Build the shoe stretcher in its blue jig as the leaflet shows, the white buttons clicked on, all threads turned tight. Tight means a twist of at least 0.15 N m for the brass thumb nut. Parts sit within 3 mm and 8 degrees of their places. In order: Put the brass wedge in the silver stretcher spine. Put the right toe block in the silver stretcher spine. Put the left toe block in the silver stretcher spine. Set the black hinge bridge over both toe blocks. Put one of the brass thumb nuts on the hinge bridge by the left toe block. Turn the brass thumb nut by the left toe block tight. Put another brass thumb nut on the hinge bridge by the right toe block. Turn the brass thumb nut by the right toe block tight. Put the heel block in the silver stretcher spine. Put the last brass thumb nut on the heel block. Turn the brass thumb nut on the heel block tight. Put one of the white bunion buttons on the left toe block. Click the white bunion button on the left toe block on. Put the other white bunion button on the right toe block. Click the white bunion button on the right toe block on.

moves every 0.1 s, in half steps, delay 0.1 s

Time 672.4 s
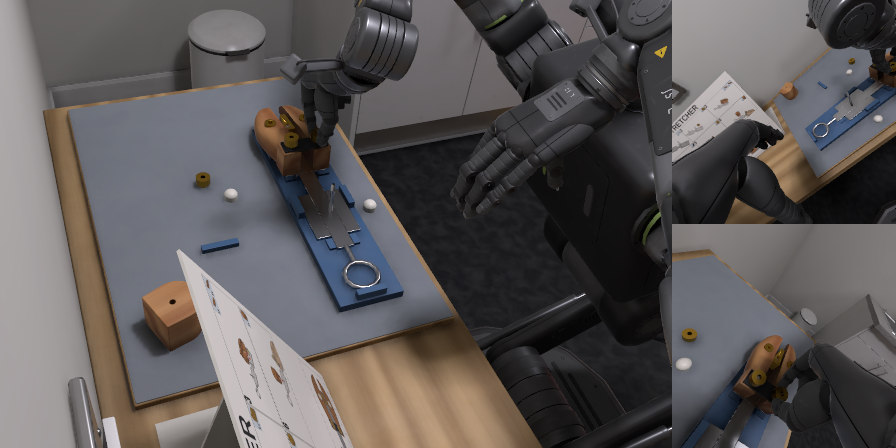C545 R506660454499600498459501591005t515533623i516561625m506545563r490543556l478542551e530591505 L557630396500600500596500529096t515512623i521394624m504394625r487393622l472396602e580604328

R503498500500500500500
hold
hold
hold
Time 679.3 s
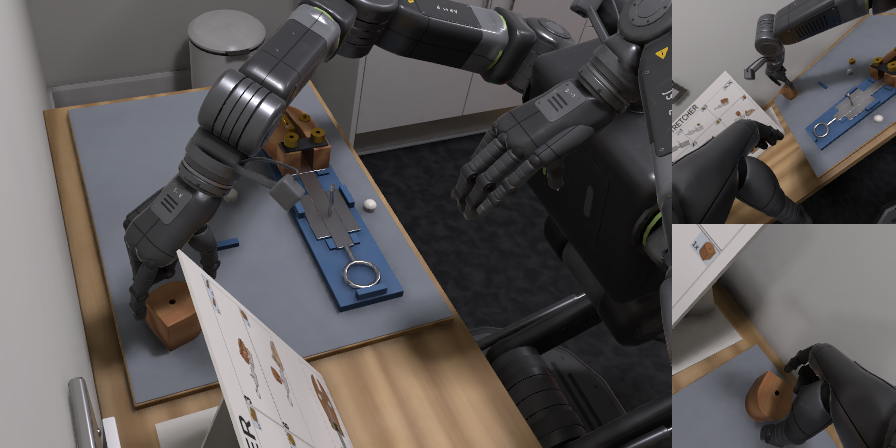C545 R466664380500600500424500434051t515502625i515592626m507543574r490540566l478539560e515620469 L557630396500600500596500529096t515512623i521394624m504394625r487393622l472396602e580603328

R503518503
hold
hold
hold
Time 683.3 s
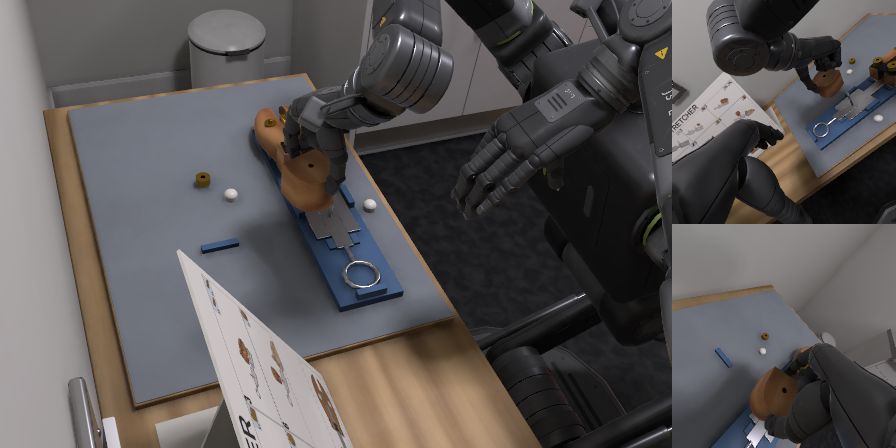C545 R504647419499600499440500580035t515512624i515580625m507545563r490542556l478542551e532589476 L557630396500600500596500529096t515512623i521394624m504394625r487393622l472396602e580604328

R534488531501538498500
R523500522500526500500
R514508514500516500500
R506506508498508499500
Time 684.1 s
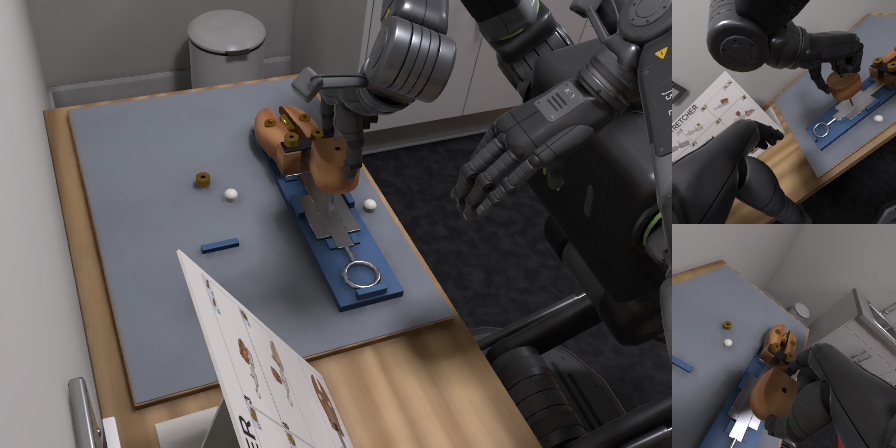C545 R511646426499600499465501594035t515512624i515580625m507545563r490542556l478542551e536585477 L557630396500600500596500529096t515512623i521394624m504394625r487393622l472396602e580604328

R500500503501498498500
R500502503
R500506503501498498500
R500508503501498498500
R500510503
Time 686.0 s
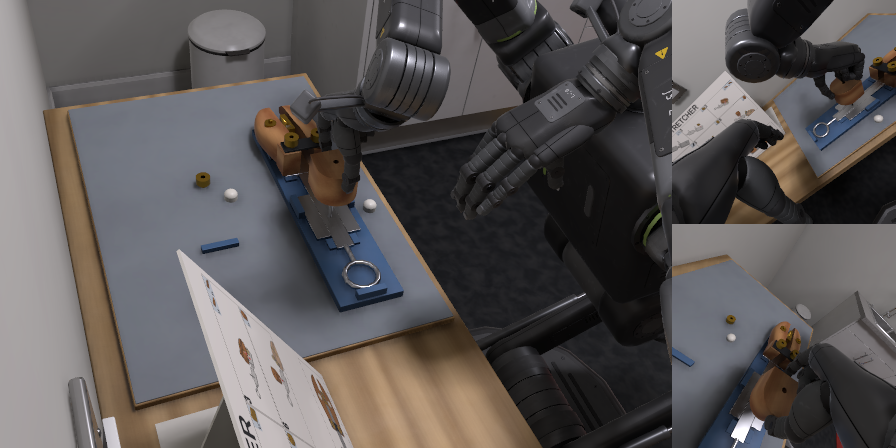C545 R511652426501600501463500593035t515512624i515580625m507545563r490542556l478542551e534587477 L557630396500600500596500529096t515512623i521394624m504394625r487393622l472396602e580604328

R500514503
R500498503
hold
R502484501
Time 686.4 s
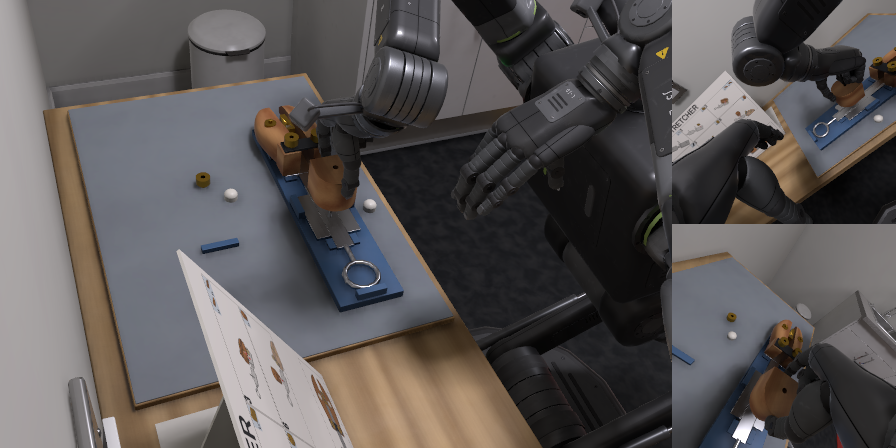C545 R511654426501600501463500593036t514512624i514580625m507545563r490542556l478542551e533588476 L557630396500600500596500529096t515512623i521394624m504394625r487393622l472396602e580604328

hold
hold
hold
R502496501502500501500
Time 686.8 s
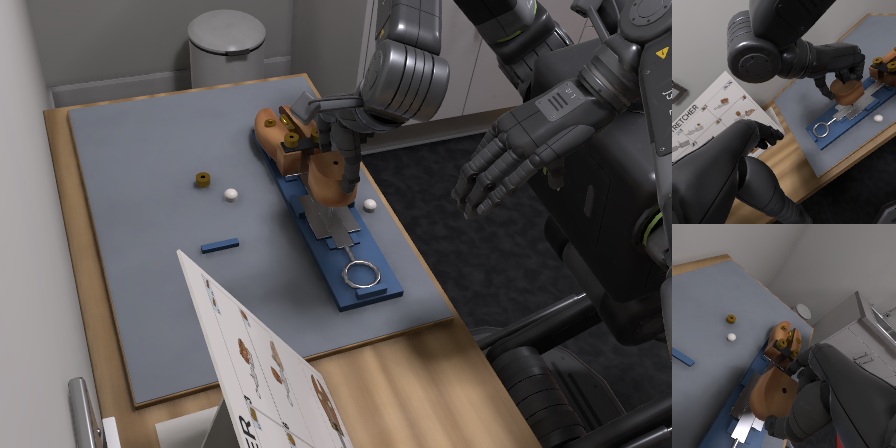C545 R511652426501600501463500593036t514512624i514580625m507545563r490542556l478542551e534588477 L557630396500600500596500529096t515512623i521394624m504394625r487393622l472396602e580604328

R502494501502502501500
R502492501
hold
hold
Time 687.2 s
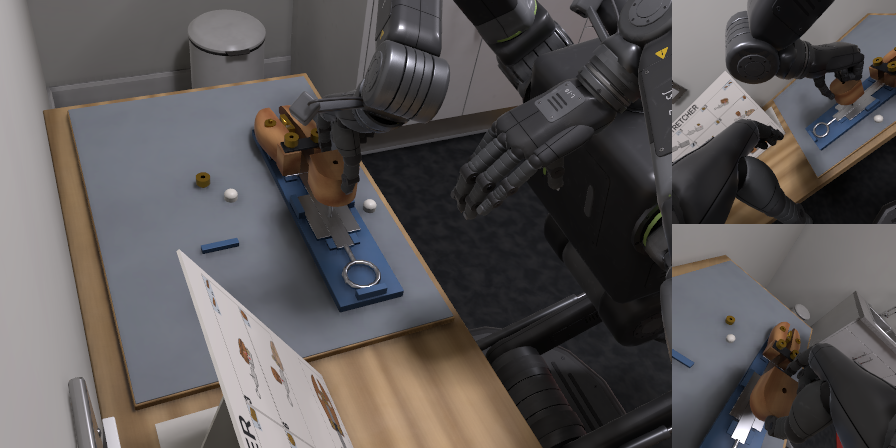C545 R511652426500600501464499593036t514512624i514580625m507545563r490542556l478542551e534587476 L557630396500600500596500529096t515512623i521394624m504394625r487393622l472396602e580604328

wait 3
R502500504498500499500
R502504504
R502508504
R502510501
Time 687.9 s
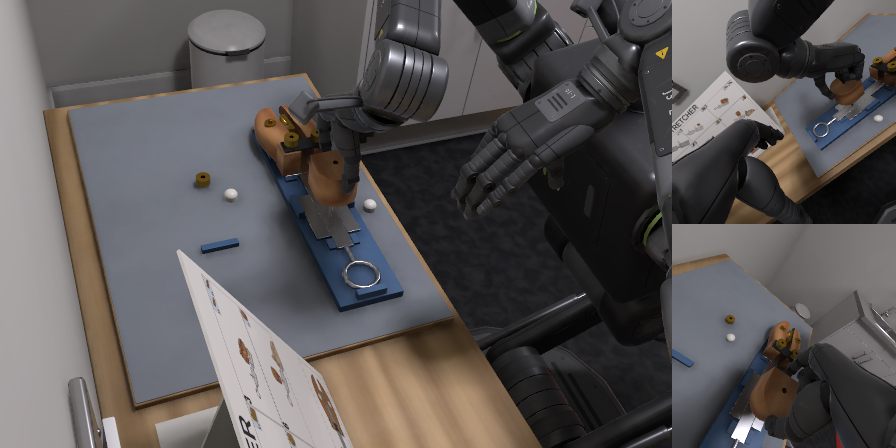C545 R511652426501600501464500593036t514512624i514580625m507545563r490542556l478542551e534588476 L557630396500600500596500529096t515512623i521394624m504394625r487393622l472396602e580604328

R502512501
R500498503
hold
hold
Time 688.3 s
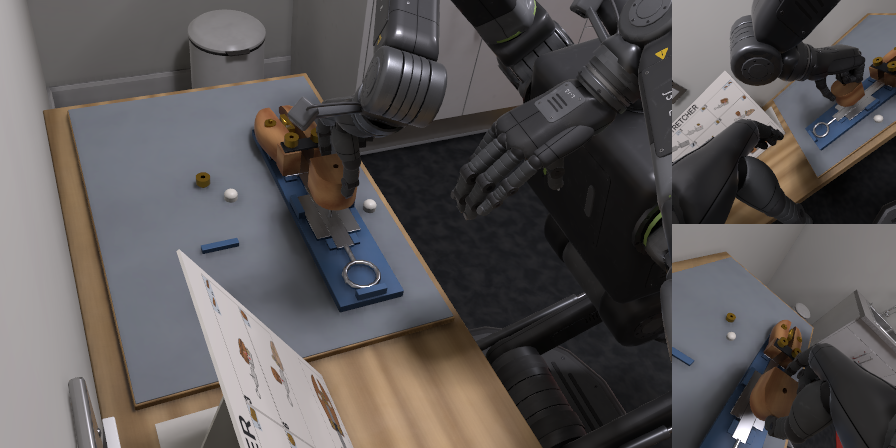C545 R511653426501600501464500593036t514512624i514580625m507545563r490542556l478542551e533588476 L557631396500600500596500529096t515512623i521394624m504394625r487393622l472396602e580604328

hold
R503496503
hold
hold
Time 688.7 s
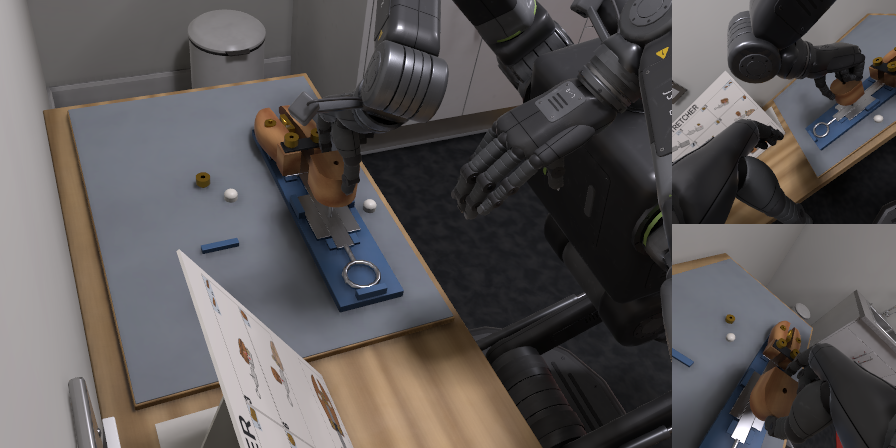C545 R511652426501600501464500593036t514512624i514580625m507545563r490542556l478542551e533588476 L557630396500600500596500529096t515512623i521394624m504394625r487393622l472396602e580604328

R502502501
R502504501
R502506501
R500506503
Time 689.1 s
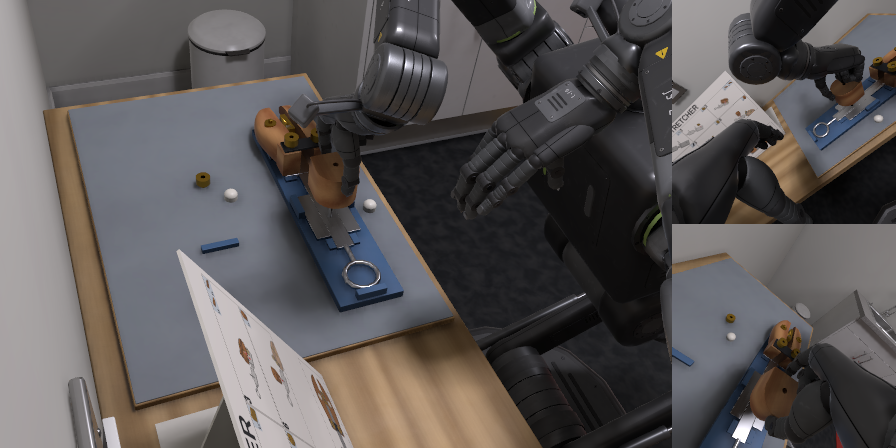C545 R511653426501600501464500593036t514512624i514580625m507545563r490542556l478542551e533588476 L557630396500600500596500529096t515512623i521394624m504394625r487393622l472396602e580604328

R500506503
R502506504
R502506501
R502506501
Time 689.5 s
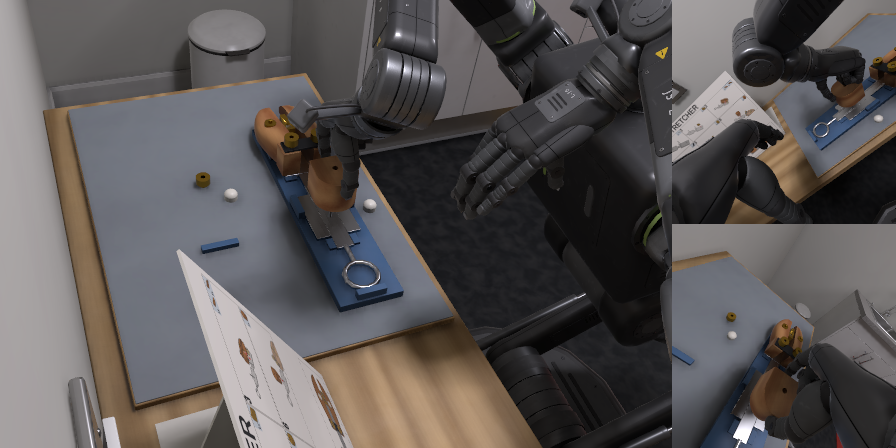C545 R511655426501600501463500593036t514512624i514580625m507545563r490542556l478542551e533589476 L557630396500600500596500529096t515512623i521394624m504394625r487393622l472396602e580604328

R502506501
R502504504
R502504504
R500506503
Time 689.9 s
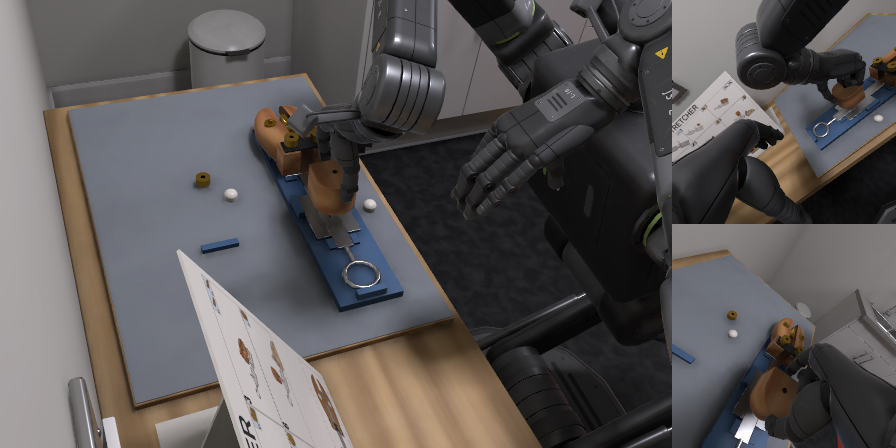C545 R511656426501600501464500593036t514512624i514580625m507545563r490542556l478542551e532589476 L557630396500600500596500529096t515512623i521394624m504394625r487393622l472396602e580604328

R502506501
R502506501
R502506501
R503506503
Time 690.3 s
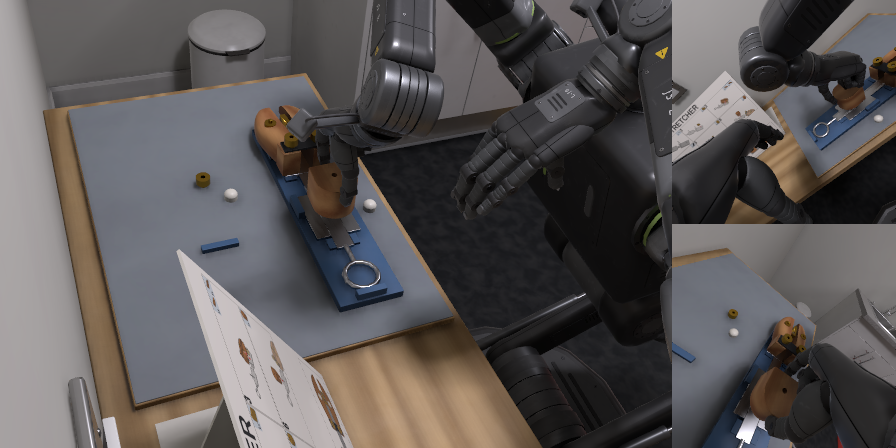C545 R511658426501600501464500593036t514512624i514580625m507545563r490542556l478542551e532590476 L557630396500600500596500529096t515512623i521394624m504394625r487393622l472396602e580604328

R503506503
R502504501
R500506503
R500506503
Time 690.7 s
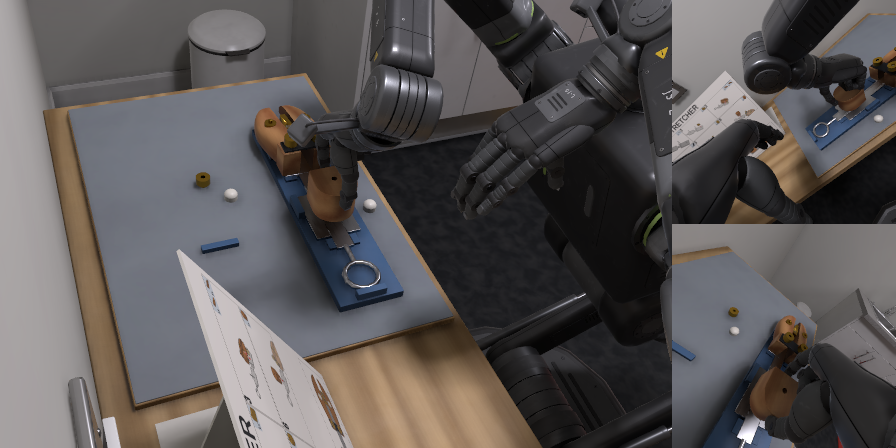C545 R511659426501600501463500593036t514512624i515580625m507545563r490542556l478542551e531590476 L557630396500600500596500529096t515512623i521394624m504394625r487393622l472396602e580604328

R502506501
R502504501
R502504501
R502506504
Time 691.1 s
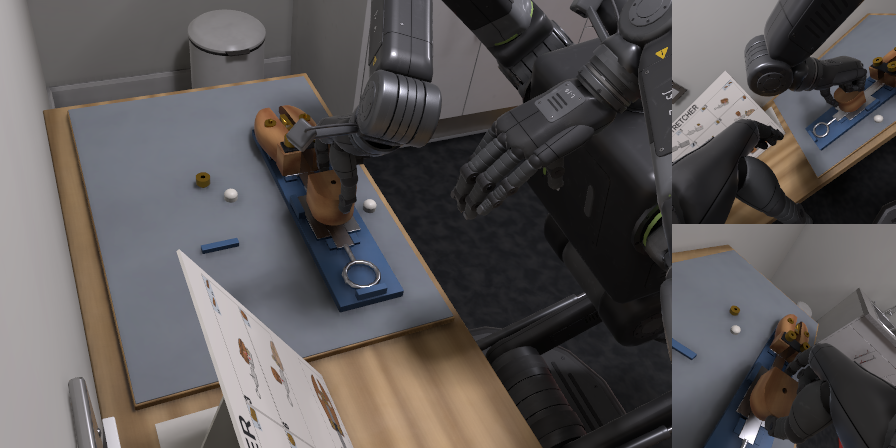C545 R511661426501600501464500593036t514512624i515580625m507545563r490542556l478542551e531591475 L557630396500600500596500529096t515512623i521394624m504394625r487393622l472396602e580604328

R502506504
R503506503
R502506501
R502506501
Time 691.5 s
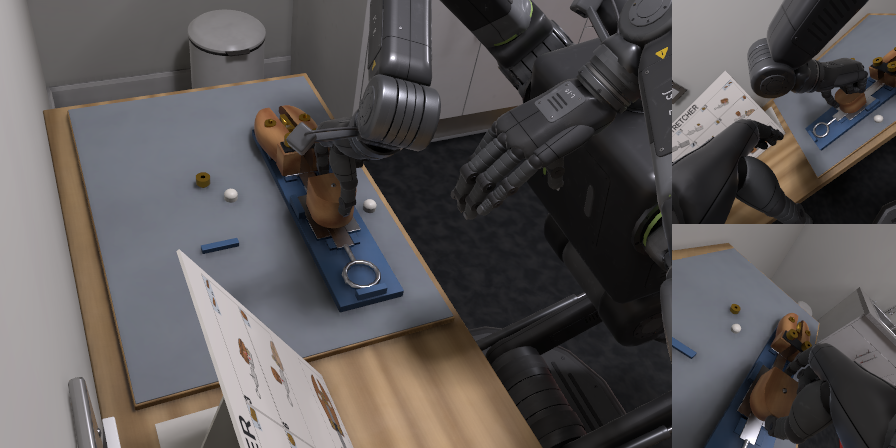C545 R511662426501600501464500593036t514512624i515580625m507545563r490542556l478542551e530591475 L557630396500600500596500529096t515512623i521394624m504394625r487393622l472396602e580604328

R500506503
R502506501
R502506501
R502504501
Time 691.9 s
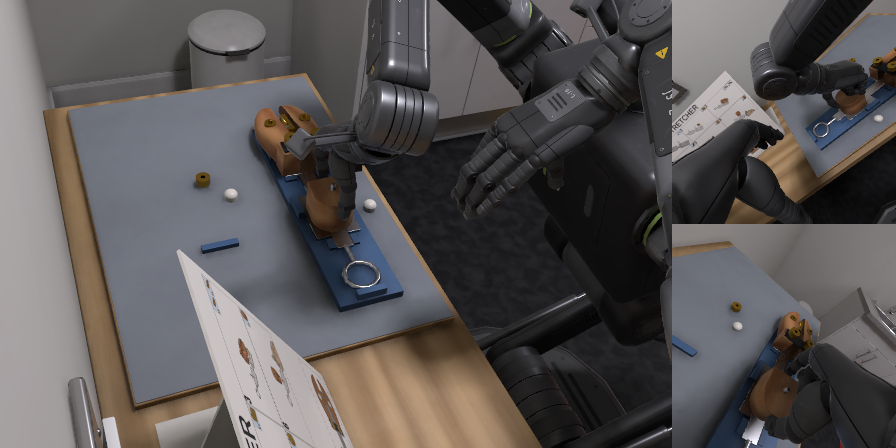C545 R511664426501600501464500593036t514512624i515580625m507545563r490542556l478542551e530592475 L557630396500600500596500529096t515512623i521394624m504394625r487393622l472396602e580604328

R502504504
R502506504
R500506503
hold
hold
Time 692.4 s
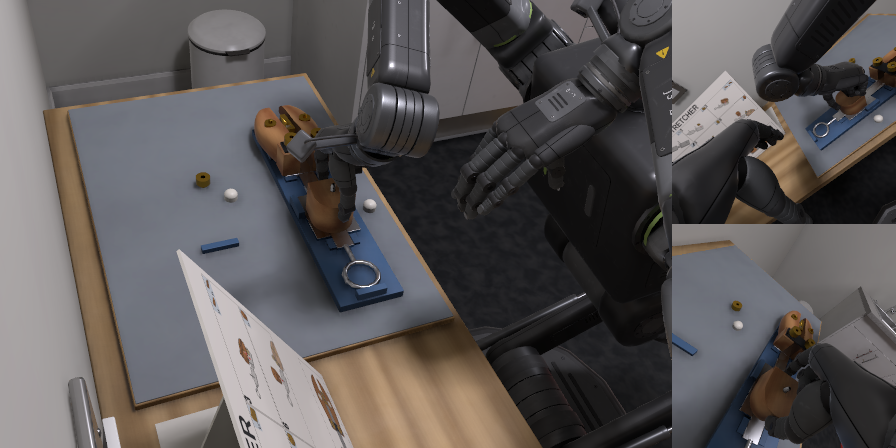C545 R511665426501600501463500593035t514512624i514580625m507545563r490542556l478542551e530592475 L557630396500600500596500529096t515512623i521394624m504394625r487393622l472396602e580604328

R500502503
R502500504
hold
R503498503
R503498500
R504498501
R502496501
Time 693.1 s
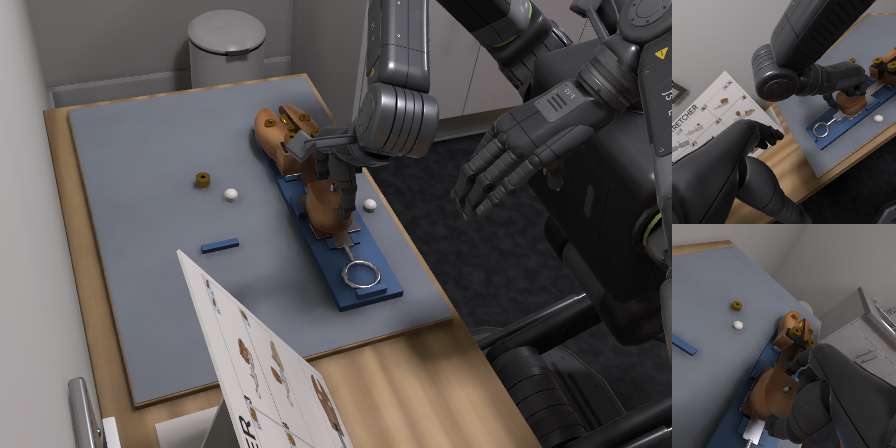C545 R511664426501600501464500593036t514512624i515580625m507545563r490542556l478542551e530592475 L557630396500600500596500529096t515512623i521394624m504394625r487393622l472396602e580604328

R499496502
R499500502
R500502500
R502504501
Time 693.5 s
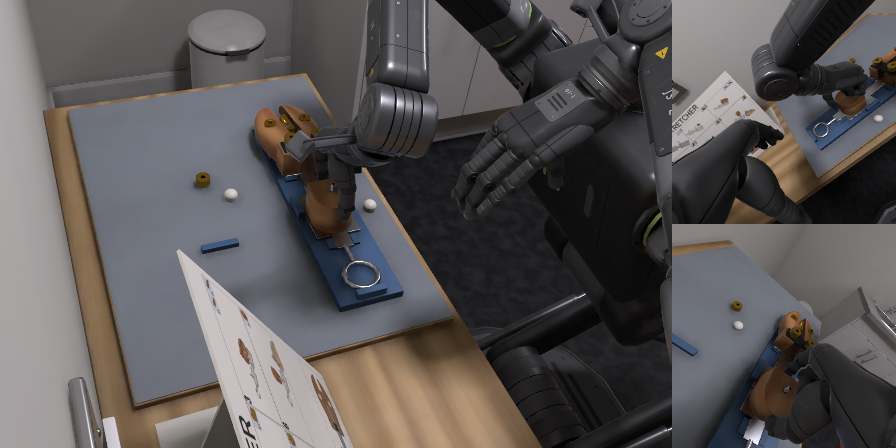C545 R511664426501600501464500593036t514512624i514579625m507545563r490542556l478542551e530592475 L557630396500600500596500529096t515512623i521394624m504394625r487393622l472396602e580604328

R502506501
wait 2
R499502502
R499500504
R501502506
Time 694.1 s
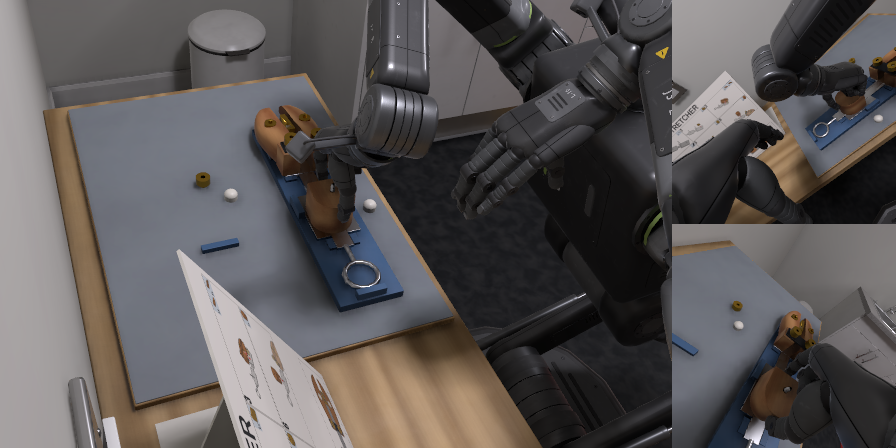C545 R511665426501600501464500593035t514512624i514580625m507545563r490542556l478542551e529593474 L557630396500600500596500529096t515512623i521394624m504394625r487393622l472396602e580604328

R502500507
R502498507
hold
R505496507
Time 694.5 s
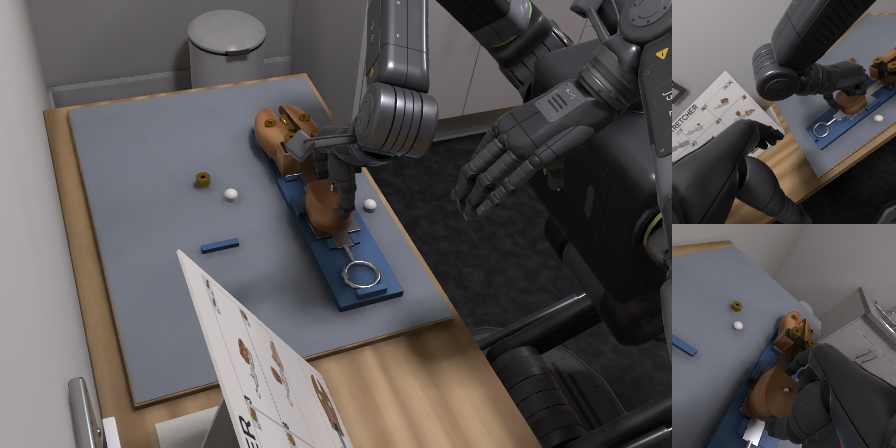C545 R511664426501600501463500593036t514512624i515579626m507545563r490542556l478542551e529592475 L557630396500600500596500529096t515512623i521394624m504394625r487393622l472396602e580604328

R506498505
R505500504
R503502503
R503504503
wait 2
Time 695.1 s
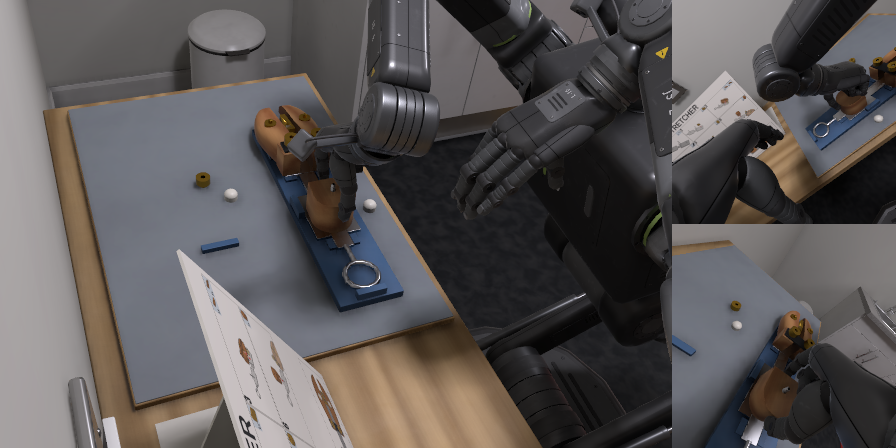C545 R511665426501600501464500593036t515511624i515579626m507545563r490542556l478542551e529592475 L557630396500600500596500529096t515512623i521394624m504394625r487393622l472396602e580603328

hold
R504500501
R506500499
hold
R505498497
R504498498
R502502501
hold
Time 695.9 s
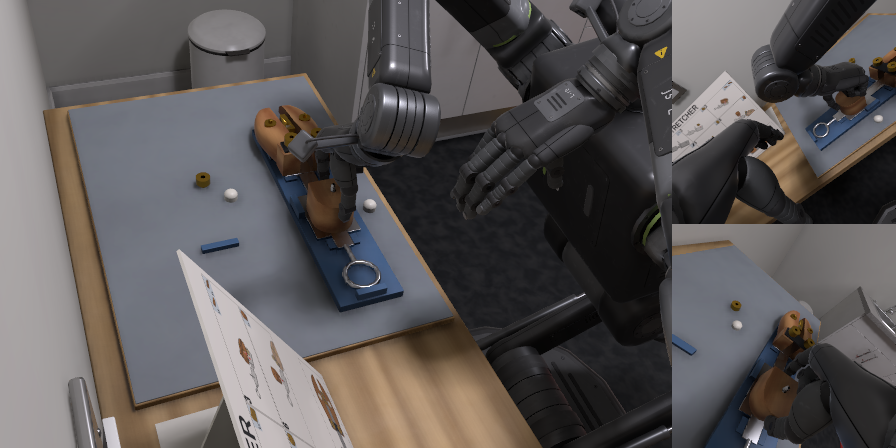C545 R512664426501600501464500593036t515512624i515579626m507545563r490542556l478542551e530592475 L557630396500600500596500529096t515512623i521394624m504394625r487393622l472396602e580604328

R503504503
R502504501
hold
R501502498
R501502496
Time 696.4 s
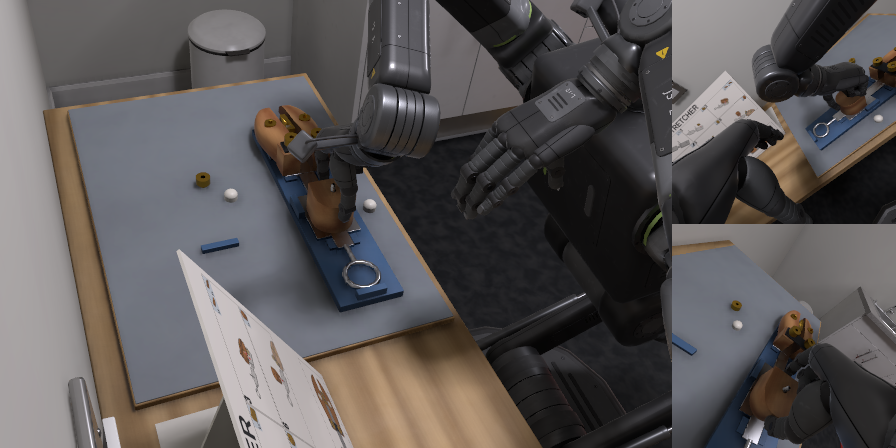C545 R511665426501600501464500593036t515512624i515579626m507545563r490542556l478542551e529592475 L557630396500600500596500529096t515512623i521394624m504394625r487393622l472396602e580604328

R501500498
R500498497
R498500499
R498498499
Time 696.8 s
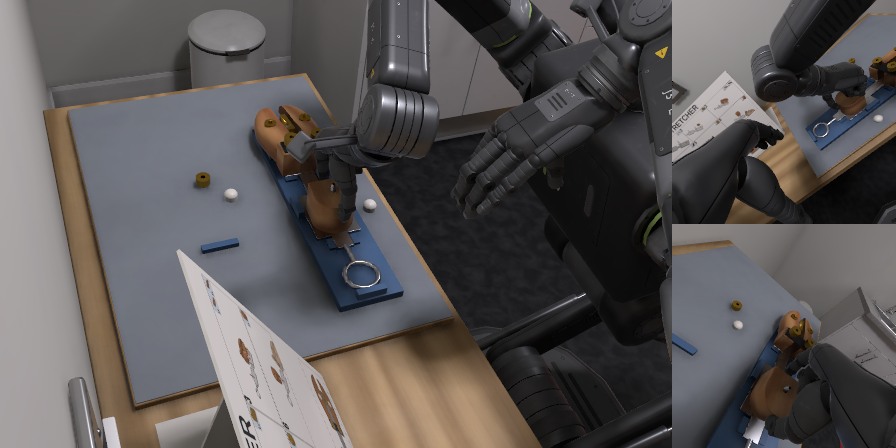C545 R511664425501600501464499593035t514513624i514580626m507545563r490542556l478542551e529593474 L557630396500600500596500529096t515512623i521394624m504394625r487393622l472396602e580604328

R498496499
R498498499
R499502502
R499504502
R500506500
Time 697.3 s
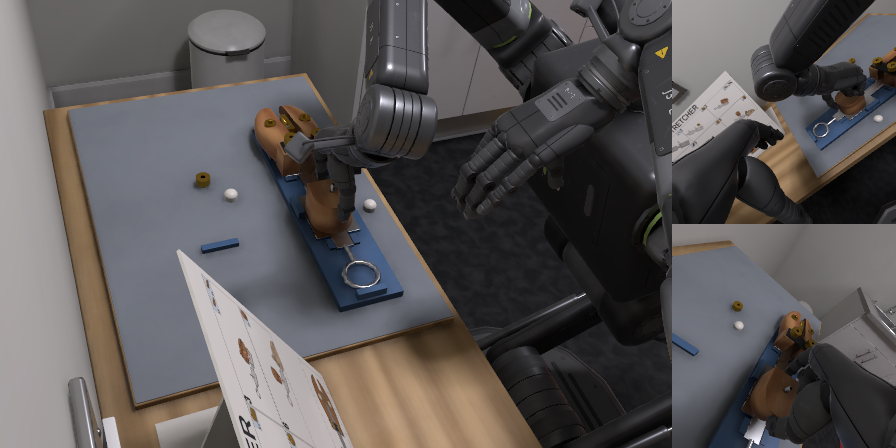C545 R511664425501600501464499593035t513513624i514580626m507545563r490542556l478542551e529593474 L557630396500600500596500529096t515512623i521394624m504394625r487393622l472396602e580604328

R499506502
hold
R499502504
hold
R500502503
hold
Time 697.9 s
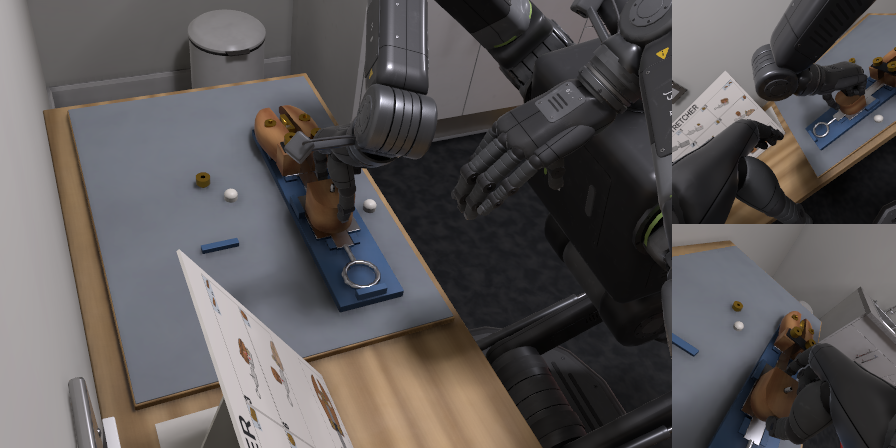C545 R511665425501600501464500593035t513512624i514580625m507545563r490542556l478542551e529593475 L557630396500600500596500529096t515512623i521394624m504394625r487393622l472396602e580604328

R502504501
hold
R500504503t503517498r500501500
R501502506
R501502508
R501500508
R502498507
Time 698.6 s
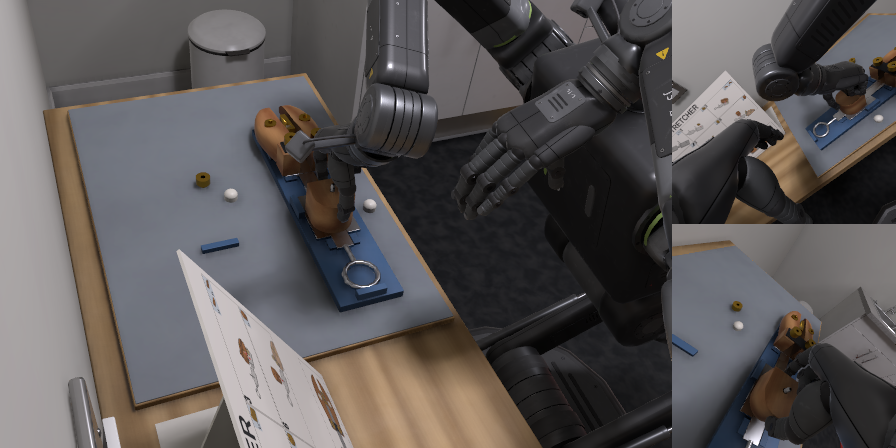C545 R511665426501600501463500593036t514512624i514579625m507545563r490543556l478542551e529593475 L557630396500600500596500529096t515512623i521394624m504394625r487393622l472396602e580604328

R505500507
R505498507
R505496504
R505498504
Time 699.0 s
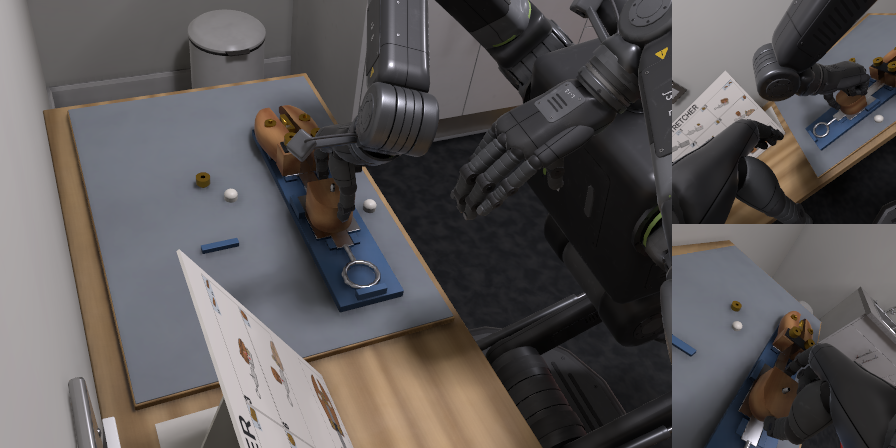C545 R511664426501600501463500593036t515511624i515579626m507545563r490543556l478542551e529593476 L557630396500600500596500529096t515512623i521394624m504394625r487393622l472396602e580604328

R505502504
hold
R503504505
R503504503
R502506501t499517498
hold
R502508501
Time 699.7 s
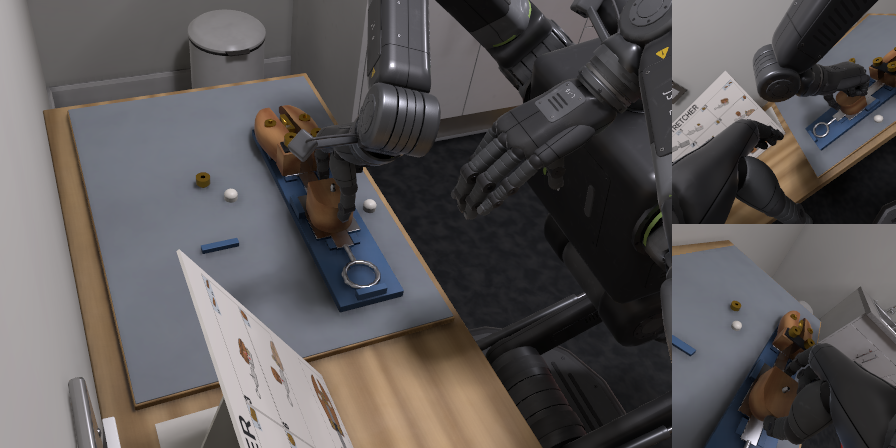C545 R511665426501600501464500593036t516511624i515579626m507545563r490543556l478542551e529593475 L557630396500600500596500529096t515512623i521394624m504394625r487393622l472396602e580603328

R503506503
hold
R502504501
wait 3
R503504503
R507502501
R506500499
hold
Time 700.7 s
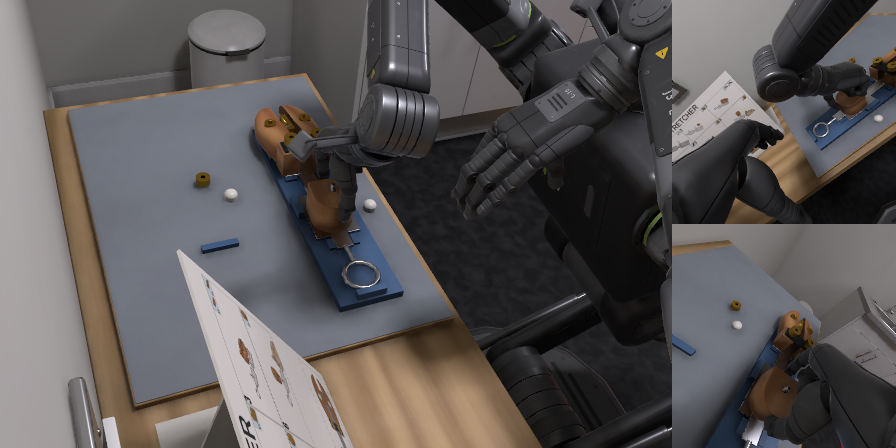C545 R511665426501600501464499593036t515512624i515579625m507545563r490543556l478542551e529593475 L557630396500600500596500529096t515512623i521394624m504394625r487393622l472396602e580604328

R505498497
R504498498
R503502500
hold
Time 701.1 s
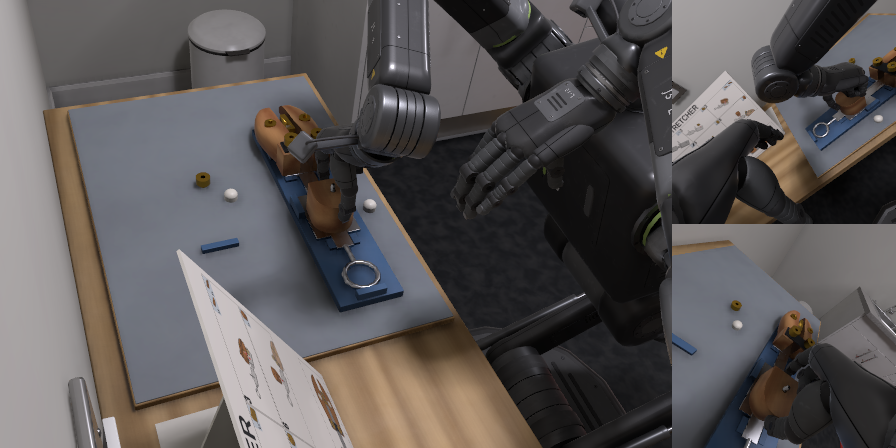C545 R512665426501600501464499593035t515512624i515579626m507545563r490543556l478542551e529593475 L557630396500600500596500529096t515512623i521394624m504394625r487393622l472396602e580604328

R503504503
R502506501
R503504500t499517498i502483497
R503502500
R501500498
hold
R498498499
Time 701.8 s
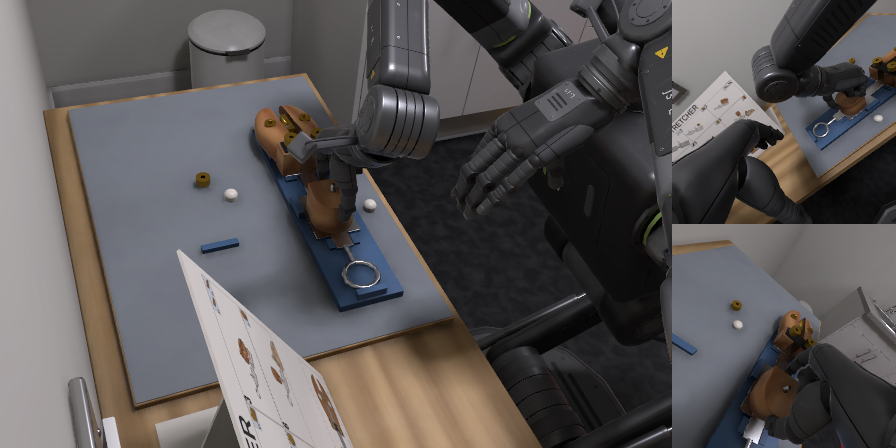C545 R511665426501600501464499593035t514512624i515580625m507545563r490543556l478542551e529593475 L557630396500600500596500529096t515512623i521394624m504394625r487393622l472396602e580604328

R500500500
R500502500
hold
R502504501
hold
Rt503516499
R500500503
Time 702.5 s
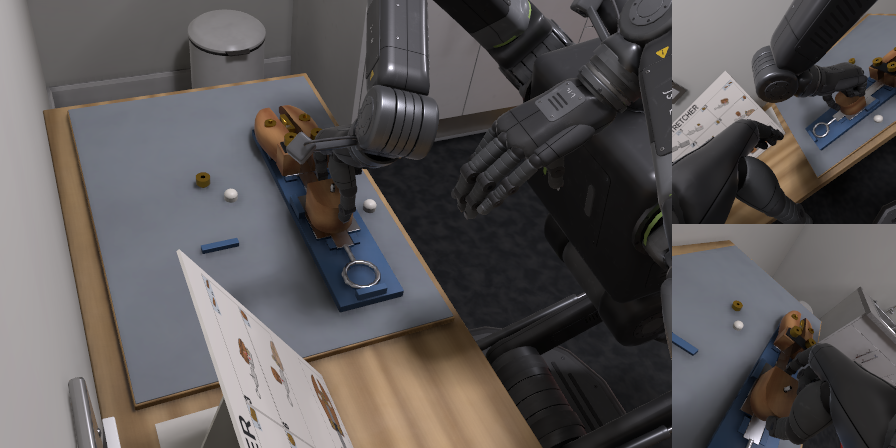C545 R511665426501600501464499593035t513512624i515580625m507545563r490543556l478542551e529593474 L557630396500600500596500529096t515512623i521394624m504394625r487393622l472396602e580604328

R502500504
hold
R502498501
R502500501
R502498504
hold
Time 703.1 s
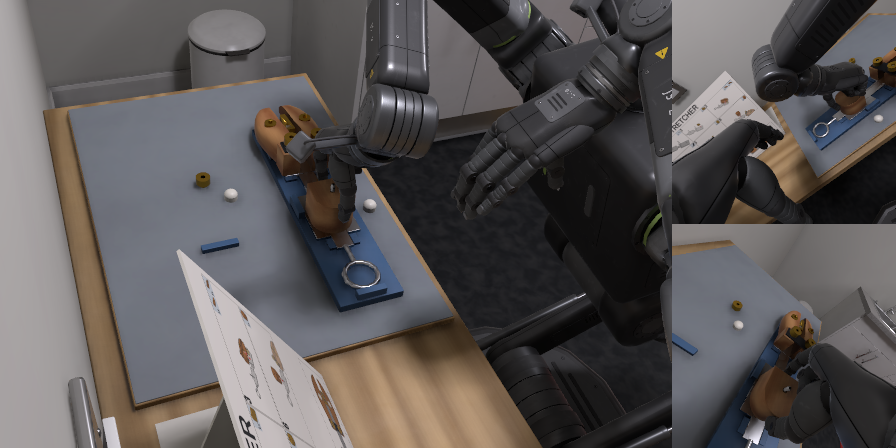C545 R511665426501600501463500593036t514512624i515579625m507545563r490543556l478542551e529593475 L557630396500600500596500529096t515512623i521394624m504394625r487393622l472396602e580604328

hold
R502500501
R502502501
R502504501
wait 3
R500500503
R502500501
hold
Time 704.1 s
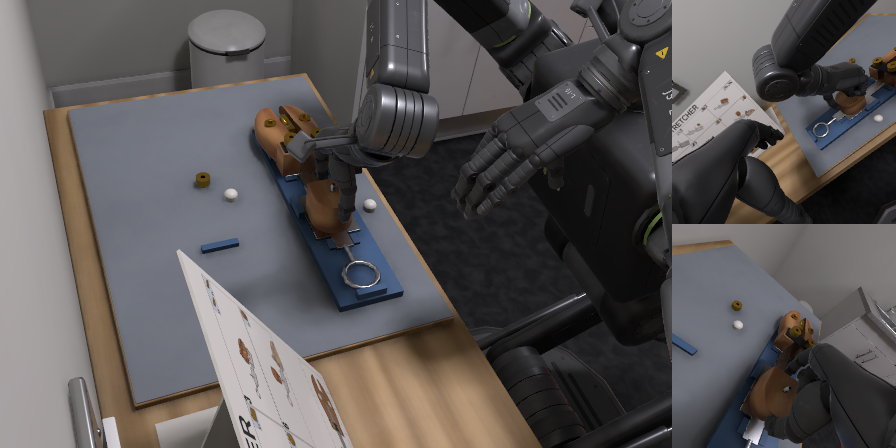C545 R511665426501600501463500593036t514512625i515579625m507545563r490543556l478542551e529593475 L557630396500600500596500529096t515512623i521394624m504394625r487393622l472396602e580604328

R502498501
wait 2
R502496501
R502498501
R502502501
R502504501
R502506501
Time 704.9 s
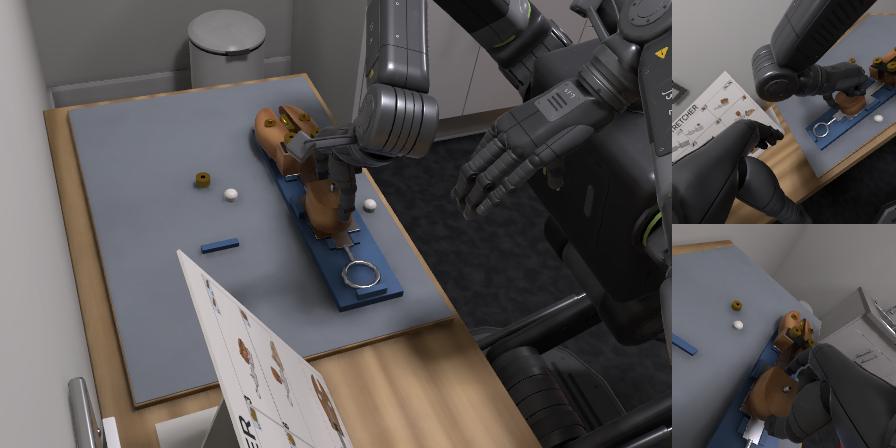C545 R511665426501600501464500593036t515512625i515579625m507545563r490543556l478542551e529593475 L557630396500600500596500529096t515512623i521394624m504394625r487393622l472396602e580604328

R503506503
hold
R502502501
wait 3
R502504501
hold
Rt502517498i501484498
R502502501
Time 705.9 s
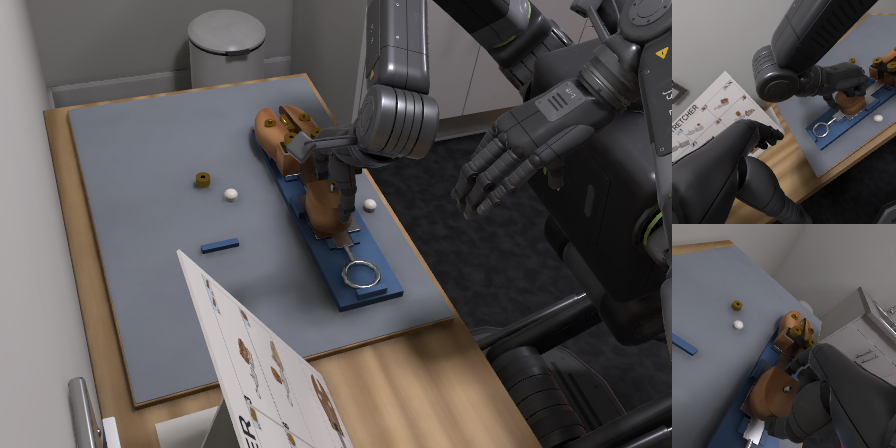C545 R511665426501600501464500593035t514512625i515579625m507545563r490543556l478542551e529593475 L557630396500600500596500529096t515512623i521394624m504394625r487393622l472396602e580604328

hold
hold
R502504501
hold
R502506501
hold
R500502503500500500500
hold
R500504503
hold
hold
R502506501
R500504503
R501502506
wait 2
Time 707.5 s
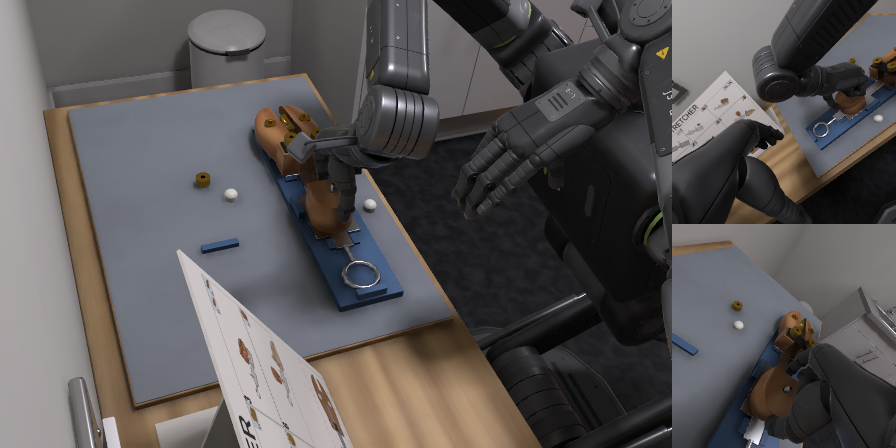C545 R511665426501600501463500593036t514512624i515579625m507545563r490543556l478542551e529593475 L557630396500600500596500529096t515512623i521394624m504394625r487393622l472396602e580604328

R500504503
hold
R500506503
R502504504
R501502506
R500502503
R500504503
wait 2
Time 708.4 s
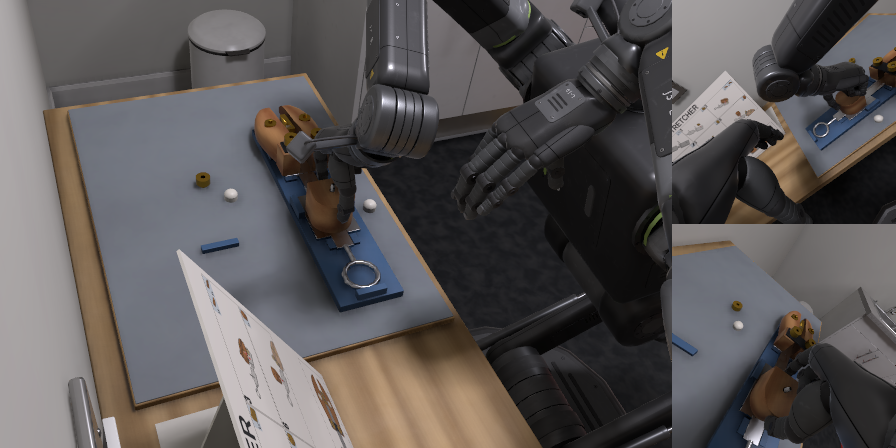C545 R511665426501600501463500593036t515512624i515579625m507545563r490543556l478542551e529593475 L557630396500600500596500529096t515512623i521394624m504394625r487393622l472396602e580604328

R500506503
hold
hold
R500498503
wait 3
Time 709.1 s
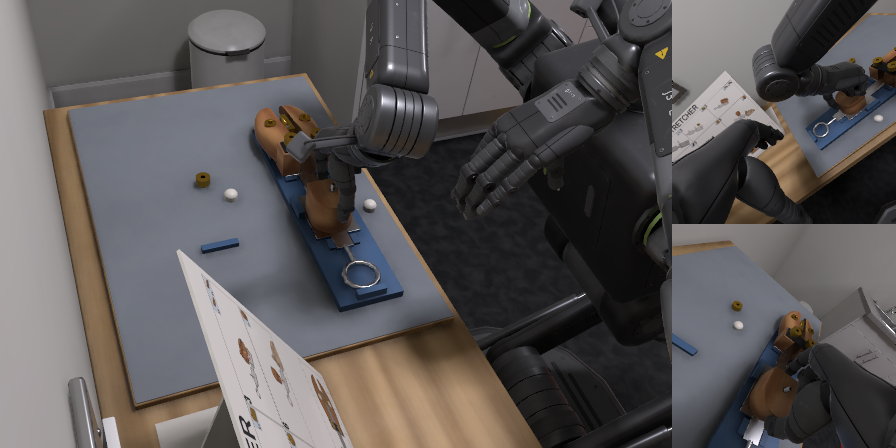C545 R511665426501600501463500593036t515512624i514579625m507545563r490543556l478542551e529593475 L557630396500600500596500529096t515512623i521394624m504394625r487393622l472396602e580604328

R502498501
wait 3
R500502503t501515498i502486498
R500506503t500506500i501494500
R500508503t500499500i500501500
R500506503t500499500
R500498503t500499500i500502500
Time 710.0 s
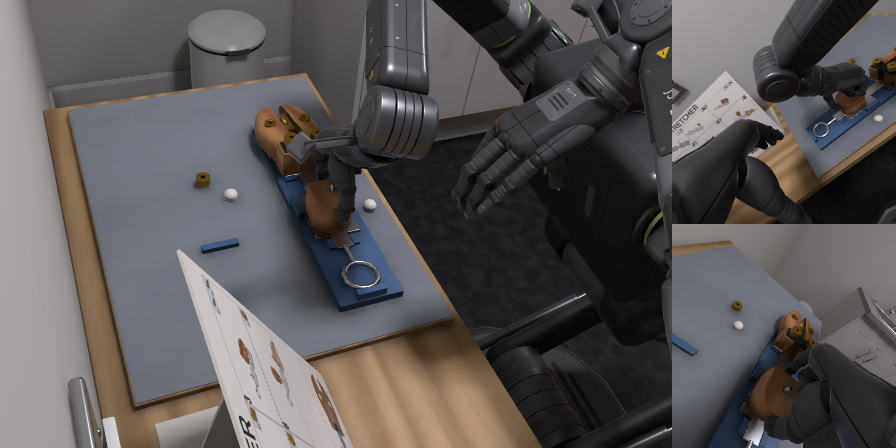C545 R511665426501600501464499593037t514511624i515580625m507545563r490543556l478542551e528594475 L557630396500600500596500529096t515512623i521394624m504394625r487393622l472396602e580604328

R503488503t500498500i500502500
R503478503t501496500i500505500m500500501
R503472503i500505500m500499505r500500503l500500503
R500470503m500498507r500498506l501498505
